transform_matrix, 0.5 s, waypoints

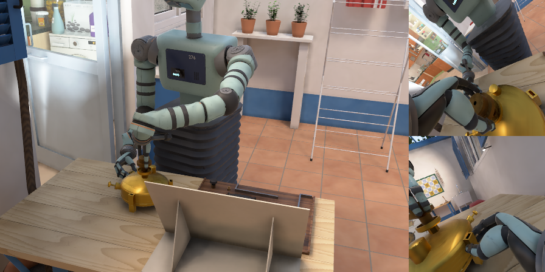R 471 -6 54, 37 86 -36, 92 -40 0, 14, tips 13 25 104, 19 51 105, 3 52 105. L 506 84 151, -1 0 -100, 68 73 0, 58, tips 13 -4 105, 20 -75 105, 6 -74 105. Base. Camera 1545 877 805, -81 -44 -39, -48 87 3
right matrix: 0.145 0.918 0.369 0.471 0.331 -0.396 0.857 -0.006 0.933 -0.002 -0.361 0.054; gripper: 0.014; thumb: 0.013 0.025 0.104; index: 0.019 0.051 0.105; middle: 0.003 0.052 0.105
left matrix: -0.729 0.684 -0.007 0.506 0.684 0.729 0.002 0.084 0.006 -0.003 -1.000 0.151; gripper: 0.058; thumb: 0.013 -0.004 0.105; index: 0.020 -0.075 0.105; middle: 0.006 -0.074 0.105
base: 0.000 0.000 0.000

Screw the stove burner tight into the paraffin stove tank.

right matrix: 0.144 0.918 0.369 0.470 0.332 -0.396 0.856 -0.005 0.932 -0.001 -0.361 0.054; gripper: 0.000; thumb: 0.015 0.046 0.097; index: 0.017 0.038 0.099; middle: 0.003 0.045 0.103
left matrix: -0.952 -0.305 -0.005 0.506 -0.305 0.952 -0.004 0.086 0.006 -0.002 -1.000 0.151; index: 0.020 -0.074 0.105; middle: 0.005 -0.074 0.105
